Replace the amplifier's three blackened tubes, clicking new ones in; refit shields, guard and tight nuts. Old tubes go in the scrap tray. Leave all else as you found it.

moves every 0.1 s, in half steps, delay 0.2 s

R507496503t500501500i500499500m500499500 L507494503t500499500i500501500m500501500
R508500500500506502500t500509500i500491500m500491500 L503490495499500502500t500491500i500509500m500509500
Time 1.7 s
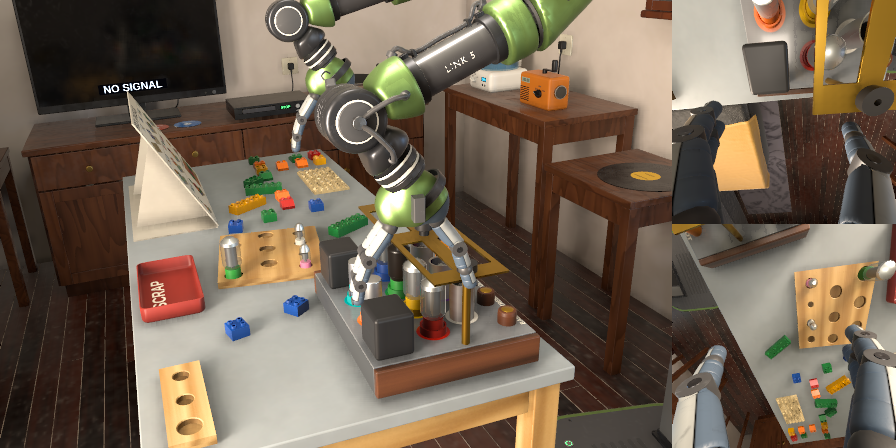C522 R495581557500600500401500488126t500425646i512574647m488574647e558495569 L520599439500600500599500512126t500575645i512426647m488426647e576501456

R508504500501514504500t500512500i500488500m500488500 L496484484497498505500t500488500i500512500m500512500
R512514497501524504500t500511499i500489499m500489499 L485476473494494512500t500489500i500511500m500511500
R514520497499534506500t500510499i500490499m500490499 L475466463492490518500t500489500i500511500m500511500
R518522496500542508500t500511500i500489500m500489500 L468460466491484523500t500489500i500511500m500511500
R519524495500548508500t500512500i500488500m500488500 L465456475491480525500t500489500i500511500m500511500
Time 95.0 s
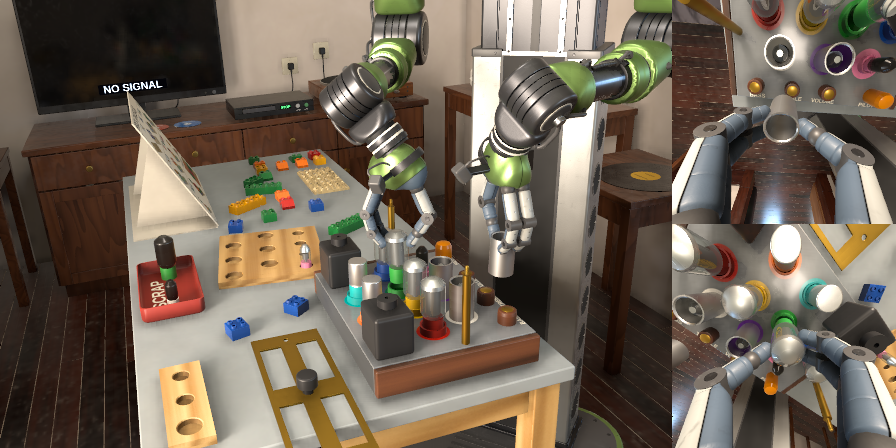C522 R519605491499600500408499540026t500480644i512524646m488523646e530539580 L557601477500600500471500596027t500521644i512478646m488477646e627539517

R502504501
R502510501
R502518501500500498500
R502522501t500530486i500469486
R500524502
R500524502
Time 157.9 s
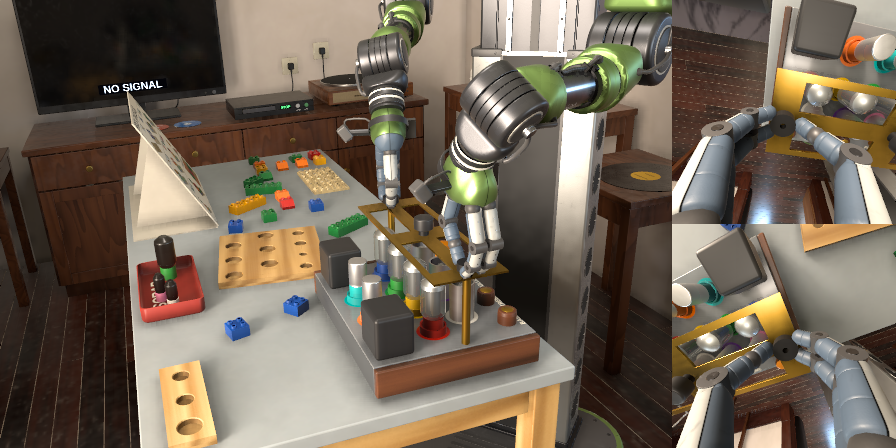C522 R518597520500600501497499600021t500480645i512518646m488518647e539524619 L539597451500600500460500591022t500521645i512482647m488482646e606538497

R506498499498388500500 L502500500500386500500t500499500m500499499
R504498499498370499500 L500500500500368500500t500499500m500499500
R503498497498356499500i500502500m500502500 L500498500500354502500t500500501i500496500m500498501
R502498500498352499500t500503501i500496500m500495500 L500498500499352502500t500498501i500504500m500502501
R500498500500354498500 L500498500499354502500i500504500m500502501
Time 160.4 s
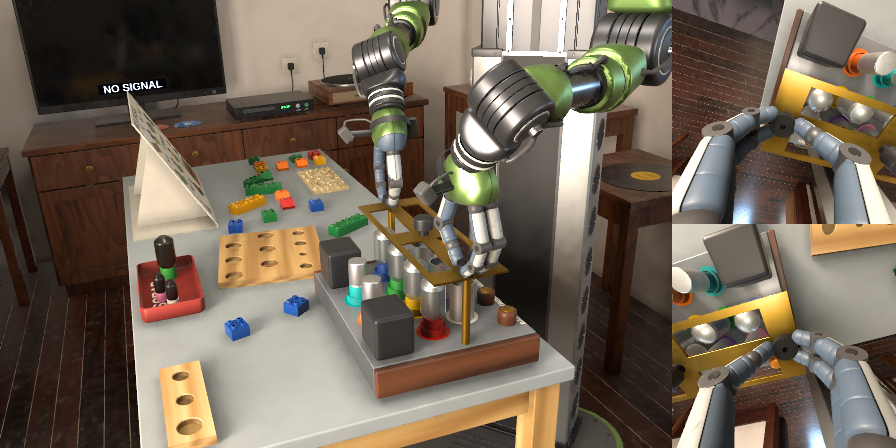C522 R519597519500600501497499600019t500481645i512518647m488517647e539525619 L539598451500600500459500591018t500519644i512485646m488483646e606538497

R502500501500444500500t500496499i500503499m500503499 L502498501500444500500t500503500i500497500m500497500
R502500501500418500500t500496500i500503500m500503500 L502498501500416500500t500503500
R504498499500392500500t500497500i500503500m500503500 L502498500500392500500t500502500i500498500m500498500
R506498499498372499500t500499500m500504500 L502498500500370500500t500499500
R504496499498358499500 L500498500500356500500t500499500i500497500m500498500
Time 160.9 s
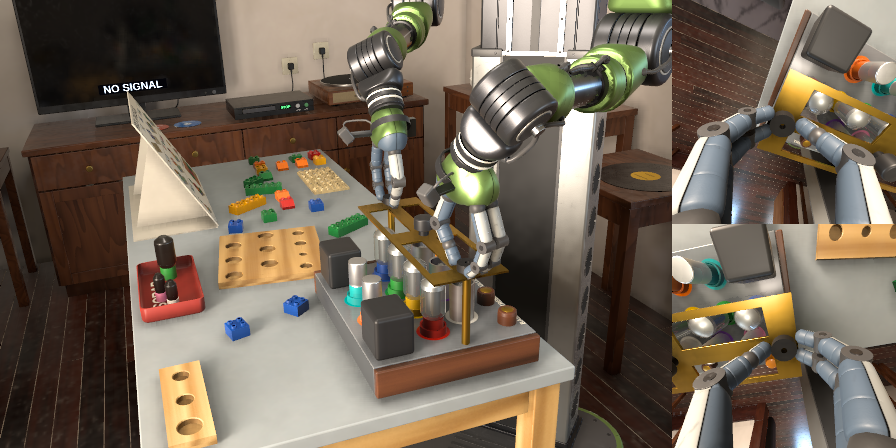C522 R519598520500600502465498594027t500477645i512522647m488521647e545526614 L539598451501600500432501573025t500522644i512481646m488479646e610539501

R504496499497352497500t500499501i500501500 L500498500499352502500t500501501i500497500
R502498501500352498500 L500498500499354502500
R500498502500358498500t500501501i500497500m500497500 L498498500497360503500t500503501i500502500m500502500
R500498502501392498500t500505500i500495500m500495500 L498496500497392505500i500504500m500505500
R500498502501436498500t500506500i500495500m500495500 Lt500501500
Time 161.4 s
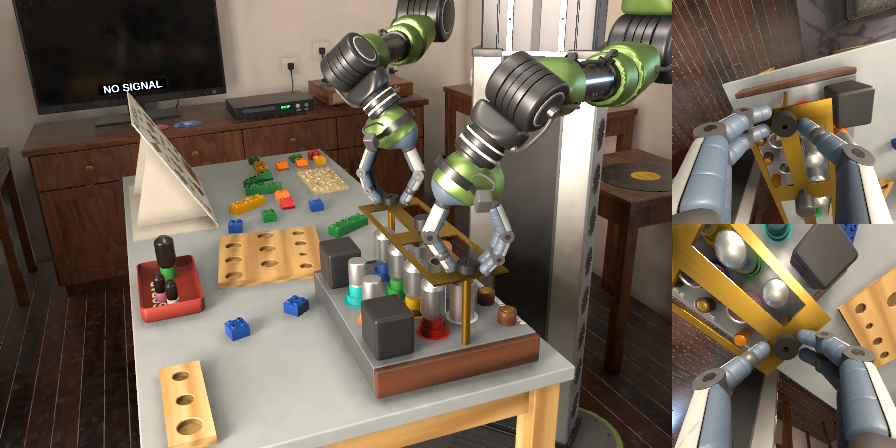C522 R519597520499600499403499523030t500476646i512523647m488523647e543533600 L539598451502600501401502483029t500524645i512478646m488478646e620540511

R502500501501502498500t500506500i500495500m500495500 L499498502499504502500i500504500m500505500
R502500501502562500500t500503499i500498499m500498499 L500500502500564500500t500499500i500499500m500501500
R500500502502610500500t500508497i500494498m500493498 L501500504500610500500t500494498i500503499m500504498
R500500500500634500500t500514494i500489496m500489496 L500498502500634502500t500488496i500508497m500508497
R500498500500646500500t500516493i500487495m500487495 L499498502500646502500t500484494i500512496m500512496
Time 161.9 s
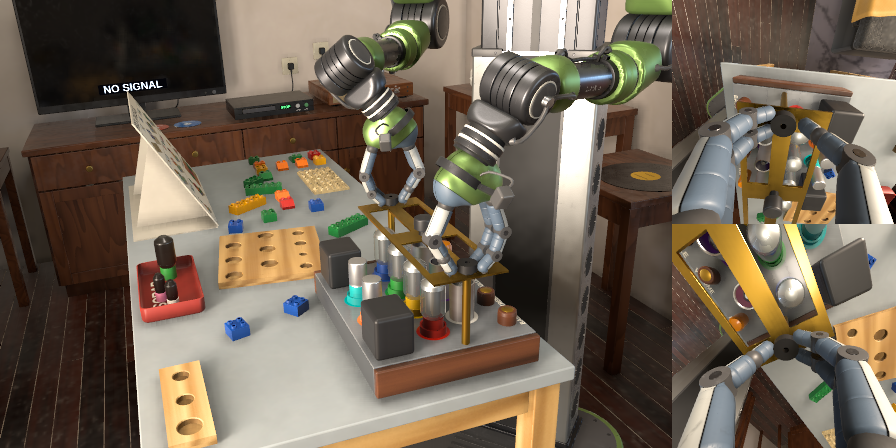C522 R519597520500600500403500524020t500482645i512518647m488519647e543533599 L539598451501600500401501484024t500523645i512482646m488483646e620540511

R500498500498650500500t500516493i500487495m500487495 L499496502502652501500i500509497
R500498502498642500500 L499496504502642501500t500486495i500509497m500511496
R500498502498626500500 L501494504502626501500t500486495m500512496
R500498502498610500500 L501496504502610501500
R500496502496588501500t500509497i500493498m500493498 L501496504502588501500t500492498i500505499m500507498
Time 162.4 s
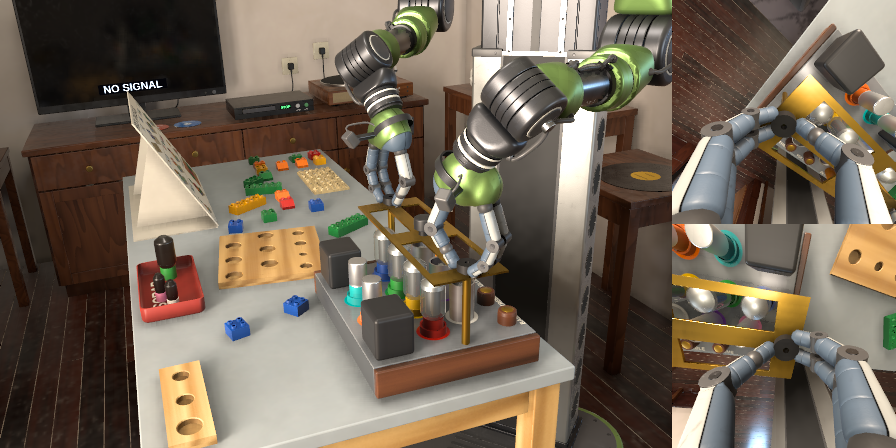C522 R519598519500600502464498593017t500483645i512517646m488517646e545526613 L539598451501600499431501573018t500520644i512485645m488484646e610539501

R502496501496558501500t500501500i500499500m500499500 L501496504502558501500t500499500i500501500m500501500
R502496501496518501500t500499500i500501500m500501500 L501496504502518500500t500501500i500499500m500499500
R502498501499474502500t500498500i500503500m500503500 L501496504500472500500t500503500i500498500m500498500
R502498501499438502500t500497500i500504500m500504500 L500498502500438500500i500499499m500499499
R504498501500412500500 L502498501500412500500t500501500
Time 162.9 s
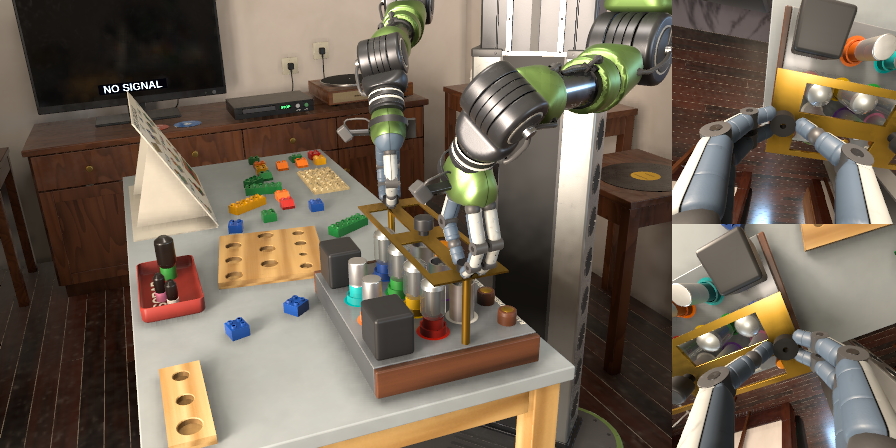C522 R518597520501600501497499600022t500480645i512519646m488519646e539524619 L539597451500600500459500591023t500521644i512482646m488481647e606538497

R504498499498388499500 L502500500500388500500t500498499
R504498499498368499500t500499499 L502500500500368500500
R503498497496356499500 L500500500498354500500
R502498500498352499500t500499500i500495500m500495500 L500498500499350502500t500504502i500497501m500503501
R502498501500354498500t500498501 L500498500499354502500
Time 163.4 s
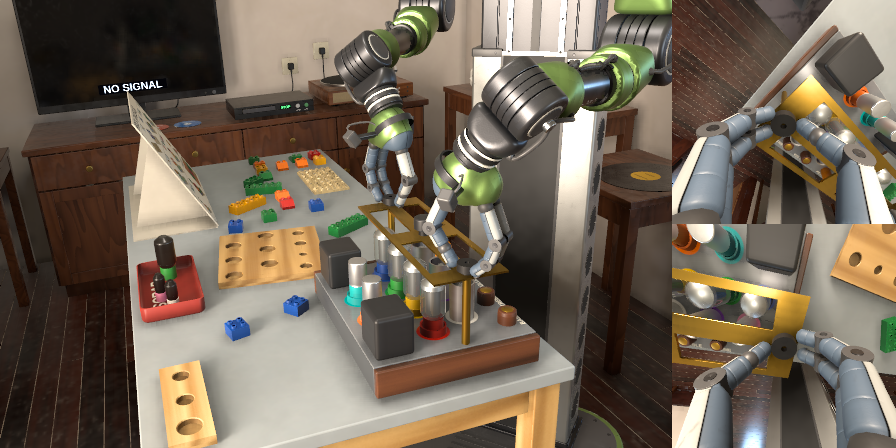C522 R519598520499600501430499571027t500477645i512522646m488522647e547529608 L539598451502600500408502539023t500522644i512482645m488481646e615539505

R500498502500364498500i500495500m500495500 L500496500499364504500m500503500
R500498502501402498500t500501500i500499500m500499500 L498496500497404505500t500495499i500504500m500503499
R500498500501444498500t500507498i500495498m500496498 L496496501497446505500t500487496i500509498m500507497
Rt500513496i500490497m500491497 L498498500499478502500t500483494i500513496m500512495
Rt500515494i500487495m500488495 L498498500t500489496i500508497m500511496
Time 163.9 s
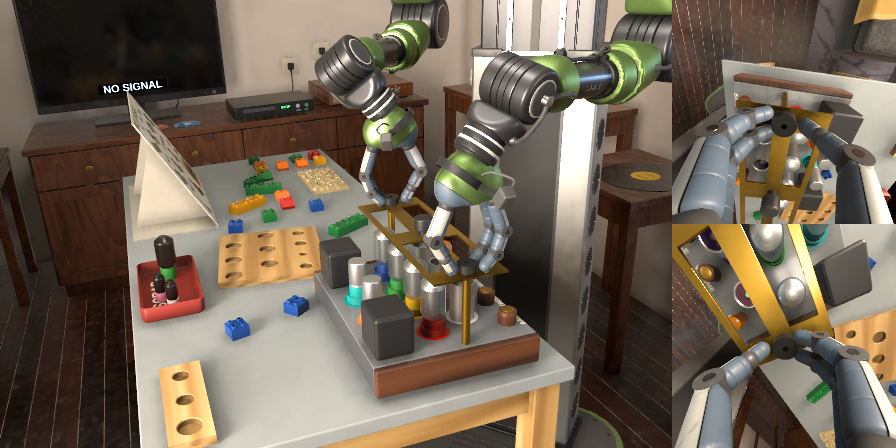C522 R519597520500600499400500499023t500478645i512519647m488518647e540535597 L539598451500600500408501460021t500520644i512483646m488482647e622540512

Lt500490496i500508497m500513495
R502498501500500502500t500512495i500486495m500487495 Lt500489496i500509497m500514495
Rt500512496
hold
R502498500500524502500t500518493i500482493m500482493 L500498502500522500500t500483493i500513495m500518493
R502498500500562502500t500519491i500481492m500481492 L500498502500562500500t500482492i500515494m500520492
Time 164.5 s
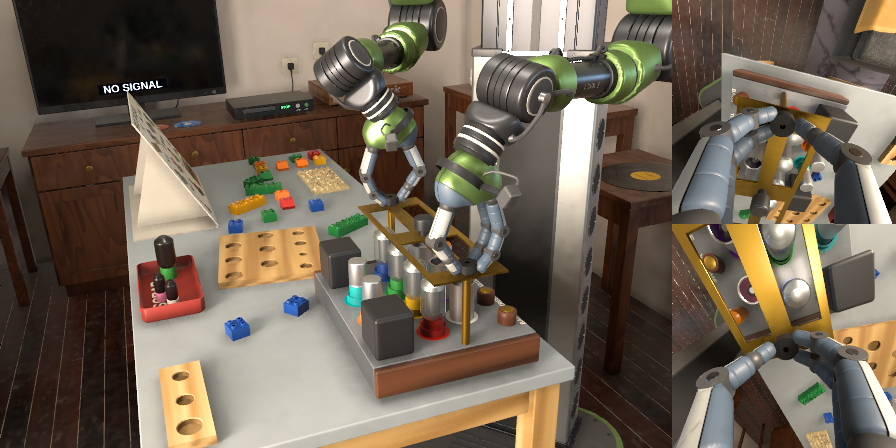C522 R519597520500600500400500495017t500483643i512517646m488517646e540535596 L539598451500600500410500457018t500518644i512484645m488482646e622540512

R500498500500602502500t500519491i500480492m500480492 L501498504500602500500t500480491i500517493m500522491
R500498500500630500500i500481492 L501498504500630500500t500484493i500513495m500518493
R500498500500642500500 L501498504500644502500t500487495i500510496m500515494
R500498500498648500500 L501498504500650502500i500510497
R500498500498642500500 L501498504503646503500t500486495
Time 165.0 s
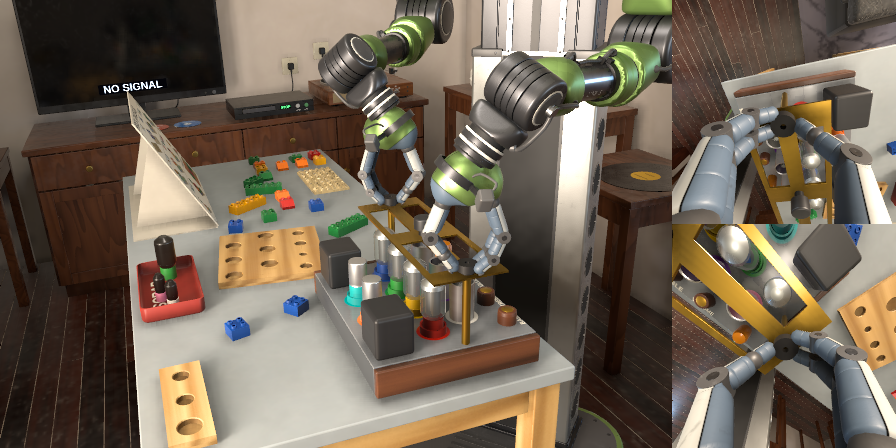C522 R519598520500600501417499555016t500483643i512516646m488516646e545531604 L539598451502600500402502518018t500519644i512485645m488484646e617540508

R500498500498628500500 L501496504502630501500m500514495
R500498502498614500500 L501496504502614501500
R500498500496594501500t500513495i500488496m500488496 L503496503502594501500t500490497i500506498m500510497
R502498500497564503500t500503499i500497499m500497499 L503498503502566500500t500498499i500502499m500502499
R502498500496528501500t500499500i500501500m500501500 L503498503502528500500t500501500i500499500m500499500
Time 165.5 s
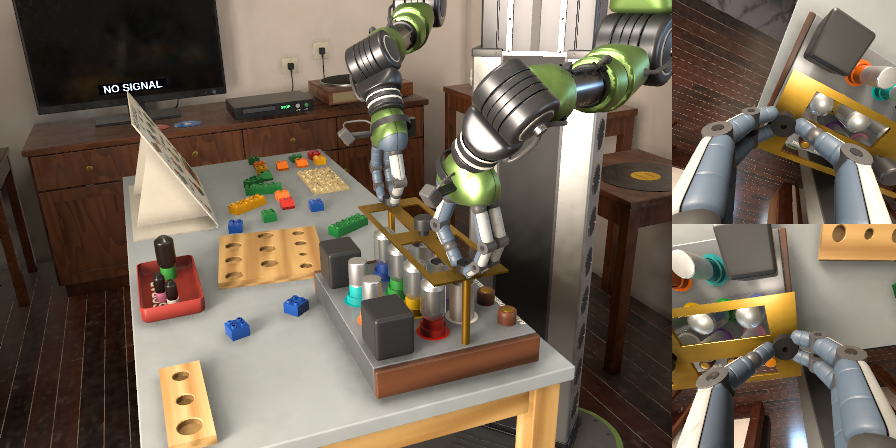C522 R519598519501600502488498599016t500482643i512516646m488516646e541525617 L539598451500600499451501587018t500519644i512485646m488483646e608538498

R502498501498482500500t500498500i500502500m500502500 L503498503500482500500t500502500i500498500m500498500
R502500501500446500500t500497500i500502500m500502500 L502498501500444500500t500502500i500498500m500498500
R504500501500418500500 L502498501500416500500t500502500
R504498499500394500500 L502498500500392500500t500499500
R504498499498372499500 L500498500500372500500
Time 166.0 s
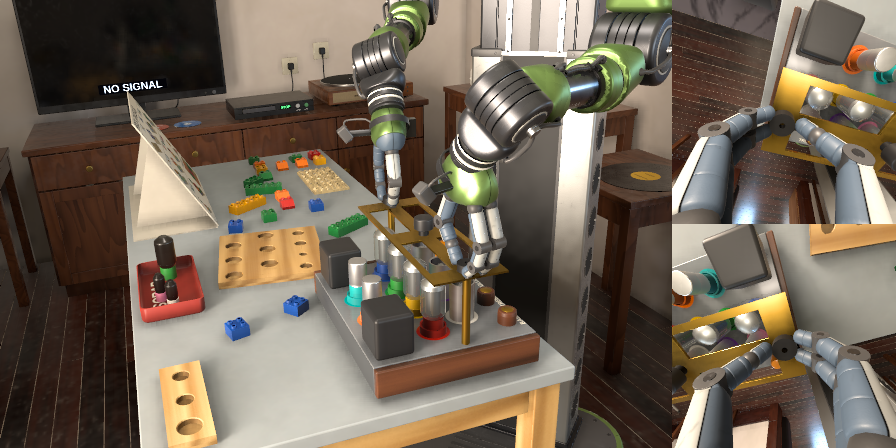C522 R518598520500600501479499598024t500478644i512519646m488519647e543525616 L539598451501600500443501582024t500522644i512482646m488480647e608538499

R504498499498358499500i500503500m500502500 L500498500500358500500
R504498499498350499500 L498498499499352502500
R502498500500352498500m500502500 L500498498499352502500
R500496502500358498500t500499502i500498500m500497500 L498498500497360503500t500502501i500501501m500503500
R500498502501392498500t500501502i500495500m500495500 L498498500497392505500t500500501i500501500m500502499
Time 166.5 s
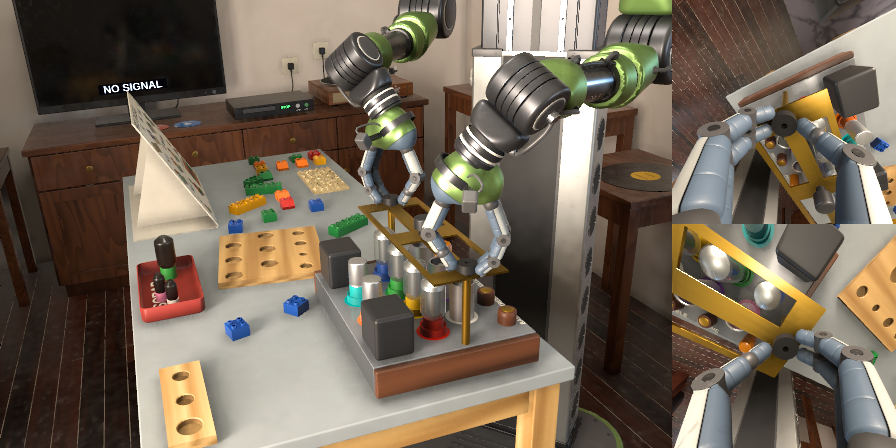C522 R519598520499600500409499541026t500478644i512522647m488521647e544532603 L539598451502600501400502503024t500521644i512482646m488480647e618540509

R500498502501436498500t500502501m500495500 Lt500492498i500506498m500507498
R502498501501500498500t500504500i500495500m500496500 L500498502499500502500t500482493i500513495m500514495
R502498501502554500500t500505500i500501500m500500499 L500498502500558500500t500477489i500518493m500520492
R502500500500594500500t500502499i500497499m500497499 L501496504500598500500t500481491i500516494m500519493
R502500500500612500500t500511495i500490496m500488496 L499496504500618502500t500486495i500511496m500514495
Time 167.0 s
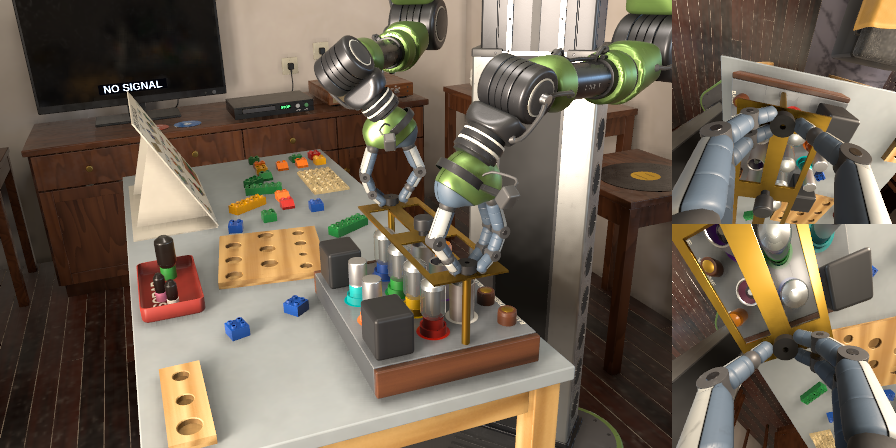C522 R519597520500600500400500507021t500480646i512518647m488518647e541534597 L539598451501600500405501468017t500518644i512485645m488483646e621540512

R500500502500618500500t500520491i500483494m500481493 L501496504500626502500t500485494i500511496m500515495
R502498501500618500500t500522489i500483493m500477490 L501496504500628502500
R502496501498592500500t500521490m500478491 L501496504500628502500t500486495i500510496m500514495
R502496501 L501496506502626501500
R503496503498526500500 L501496504502596501500
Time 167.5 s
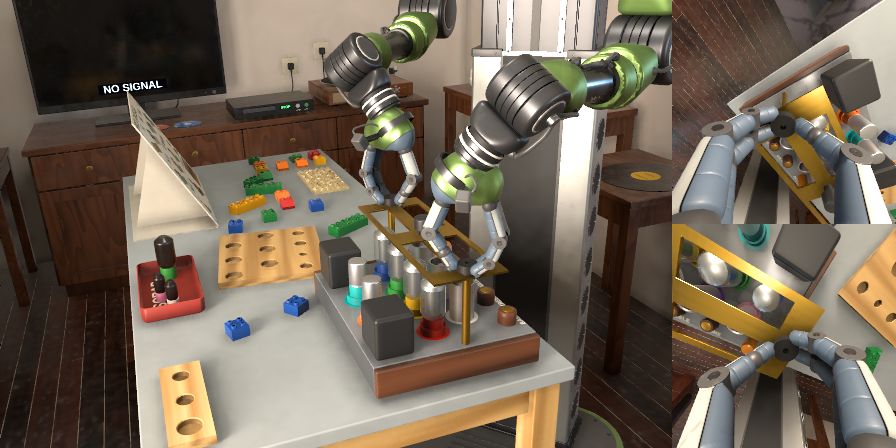C522 R519598519500600501432499573015t500483644i512514645m488518647e546529607 L539598451501600499413501549018t500519644i512485645m488483646e614539505

L503496503502558501500
Lt500483493i500513495m500516494
L503496503t500481492i500514494m500518493
Lt500479491i500516494m500519492
hold
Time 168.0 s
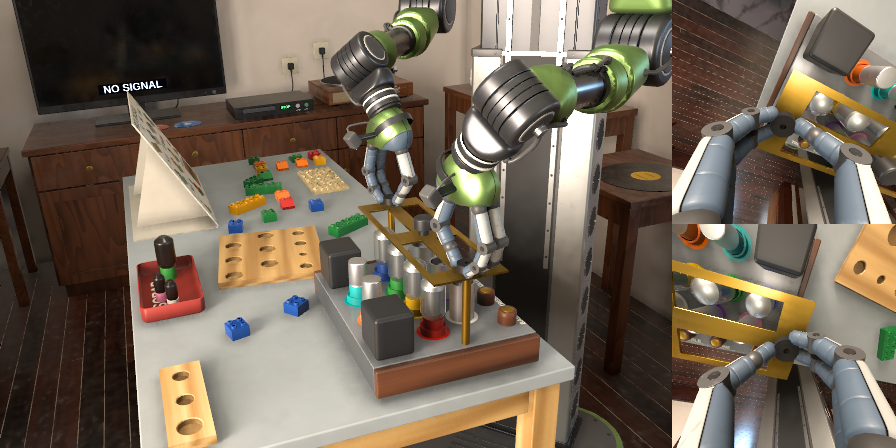C522 R518598519500600500440500580016t500483644i512514645m488518647e547528609 L539598451500600500441500580017t500518644i512485645m488483646e609538499

L503496503500510500500m500520492
L503496503500538500500i500516493
Rt500520491i500486494m500477490 L503496505500556500500t500487495i500510496m500512495
L503496503500550500500t500498499i500502499m500502499
L503496503500514500500t500501500i500499500m500499500
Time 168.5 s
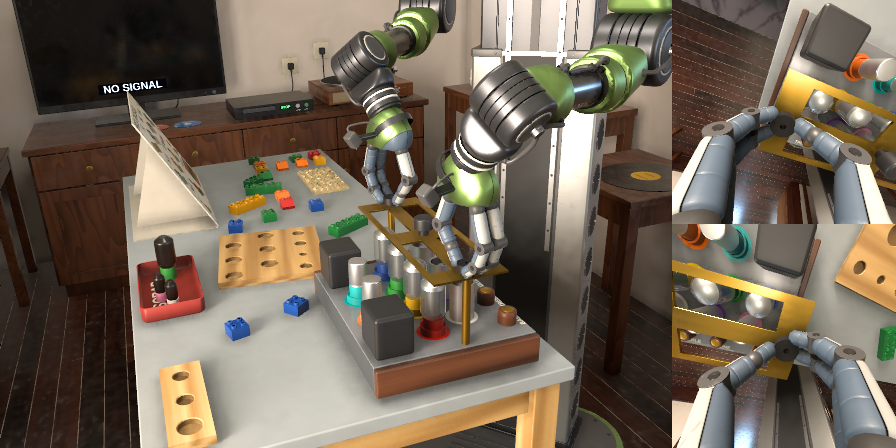C522 R518598519500600500440500580016t500483644i512514645m488518647e547528609 L539598451500600500453500588017t500518644i512485646m488483646e607538498

L502496501500454500500t500503500i500498500m500498500
L502498501500402500500t500503500i500497500m500497500
L502498501500368500500
L502498501500354500500t500499500
L502498501499348502500t500499500
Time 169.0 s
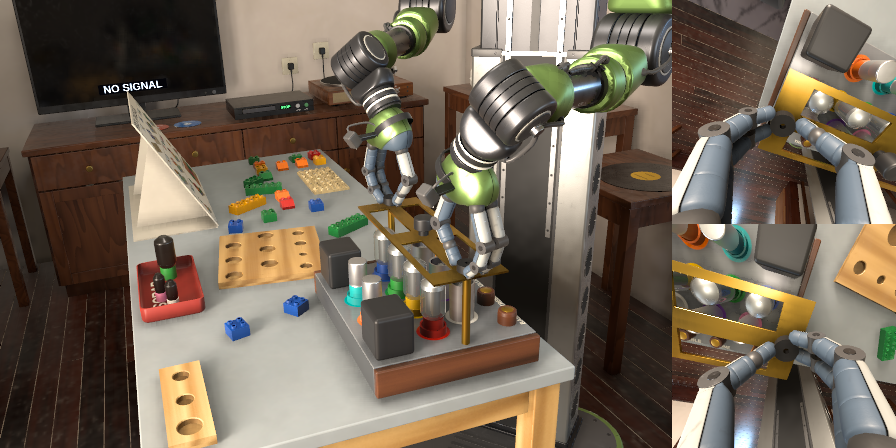C522 R518598519500600500440500580016t500483644i512514645m488518647e547528609 L539598451501600500430501571025t500522644i512481646m488479647e611539501

L502498500499350502500i500498500m500499500
L502498500499354502500
L500496500497368505500t500503501i500504500m500505500
L498496500497404505500i500504500m500505500
L498496500497454505500m500505500
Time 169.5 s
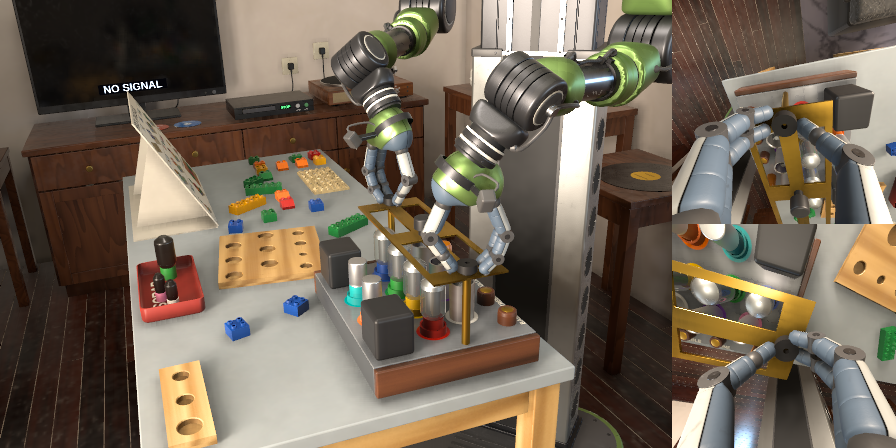C522 R518598519500600500440500580016t500483644i512514645m488518647e547528609 L539598451502600501402502478026t500523645i512480646m488479647e620540511

L499496502499520502500t500498500i500501500m500502499
L501498504500576500500t500489497i500506498m500508497
L501500504500616500500t500480493i500514495m500515494
L500498502500636500500t500477490i500518493m500518493
L500498502500644502500t500479490
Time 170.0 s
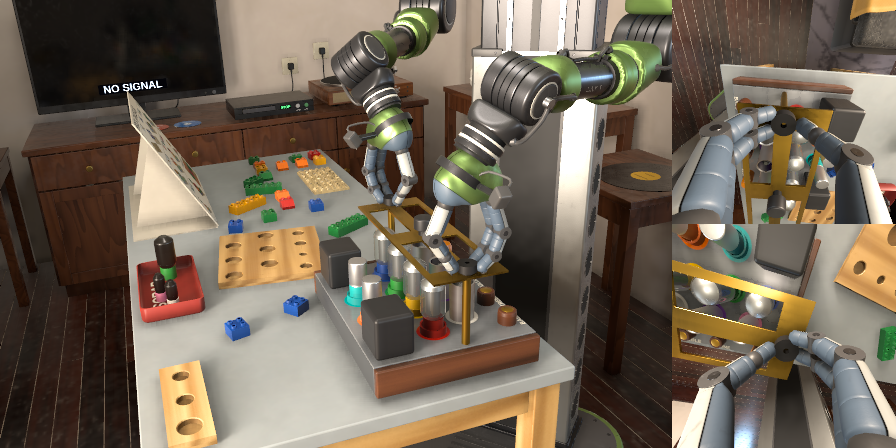C522 R518598519500600500440500580016t500483644i512514645m488518647e547528609 L539598451501600500401501488019t500520644i512484646m488484646e620540511

L500496502500642502500t500478490i500519492m500517493
L500496502503608503500t500479491
L500494502503566503500m500515494
Rm500476489
hold
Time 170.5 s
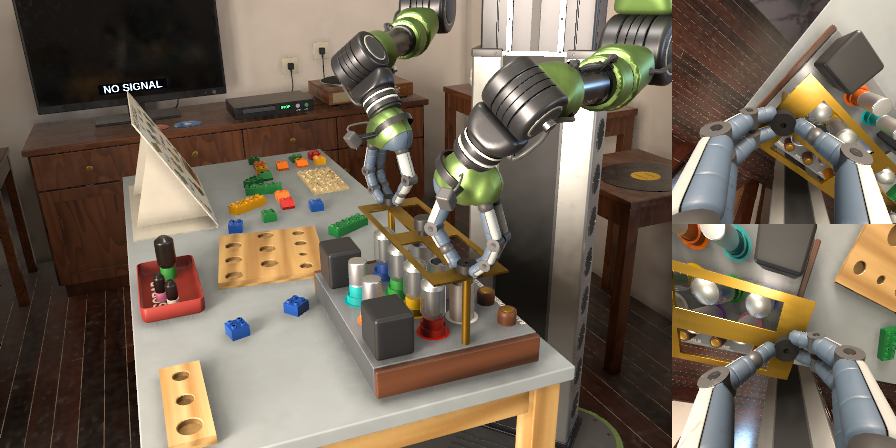C522 R519598519500600500440500580016t500483644i512514645m488518647e547528609 L539598451500600500424501565017t500518643i512483646m488486645e612539503

hold
hold
L500496500500522500500
L500496502500542500500
L500496502500560500500
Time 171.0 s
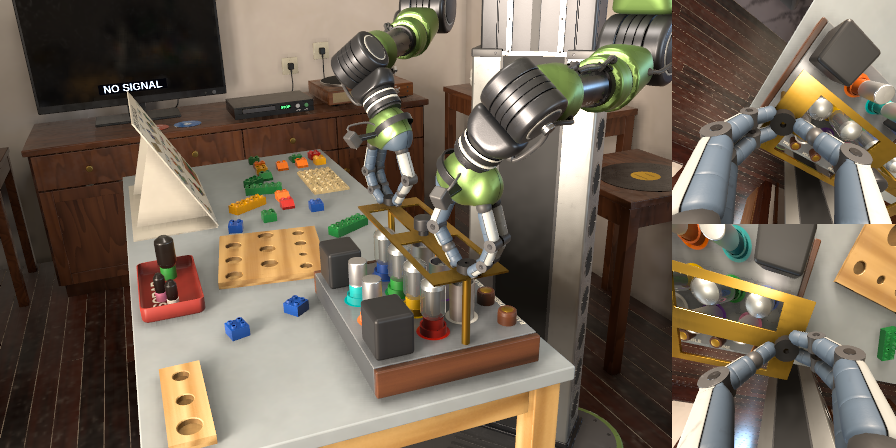C522 R519598519500600500440500580015t500483644i512514645m488518647e547528609 L539598451500600500428500569016t500518643i512483646m488487645e611539502

L500496502500562500500
L500496502500548500500i500521491
hold
hold
hold
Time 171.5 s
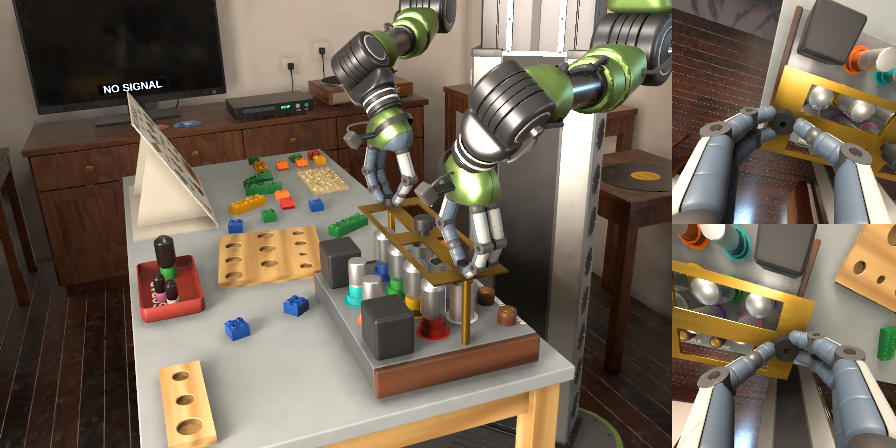C522 R519598519500600500440500580015t500483644i512514645m488518647e547528609 L539598451500600500455500589016t500518643i512483646m488487645e607538498

hold
R502498501500500500500 L502498501500500500500
hold
hold
Rt500519492
R502500501500500500500 L502498501500500500500
